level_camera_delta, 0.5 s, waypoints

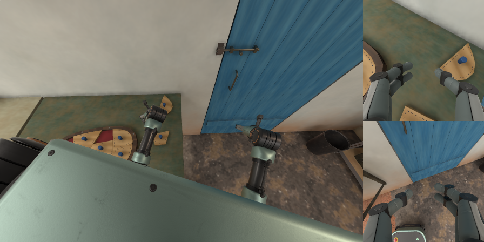R 343 615 319, 18 78 60, 96 0 -29, 44, tips 0 -31 146, 12 30 146, -12 30 146. L -199 667 441, -38 77 52, 81 0 59, 44, tips 0 32 146, 12 -30 147, -12 -30 146. Base. Camera 776, 0 86 51, 100 0 0

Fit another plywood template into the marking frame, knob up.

R500500500500500500501t500500500i500500500m500500500 L581530614503534502499t500500500i500500500m500500500 B500500500
